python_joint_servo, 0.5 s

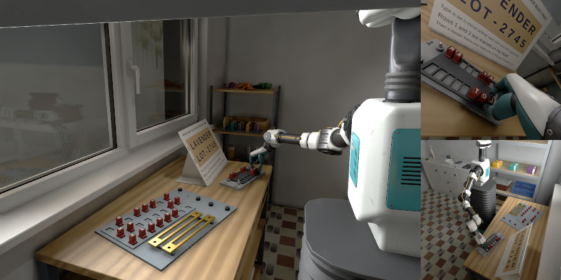R joints 13 67 58 75 -48 -16, 403 -731 42, 1 0 -100, 95 -30 1, 4, tips 15 32 125, 16 59 126, 6 43 69, -10 41 62, -22 40 56. Torso joints 287. Base. Camera 217 627 544, 30 -92 -25, -95 -32 2
arm.servo_j([0.221, 1.165, 1.010, 1.316, -0.843, -0.273])
arm.gripper.move(0.004)
arm.move_thumb(0.015, 0.032, 0.125)
arm.move_index(0.016, 0.059, 0.126)
arm.move_middle(0.006, 0.043, 0.069)
arm.move_ring(-0.010, 0.041, 0.062)
arm.move_little(-0.022, 0.040, 0.056)
torso.move(0.287)
base.move(0.000, 0.000, 0.000)

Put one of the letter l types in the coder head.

arm.servo_j([0.204, 1.186, 1.031, 1.330, -0.845, -0.255])
arm.gripper.move(0.017)
arm.move_thumb(0.015, 0.020, 0.125)
arm.move_index(0.016, 0.072, 0.126)
arm.move_middle(0.006, 0.043, 0.070)
arm.move_ring(-0.010, 0.041, 0.063)
arm.move_little(-0.022, 0.040, 0.057)
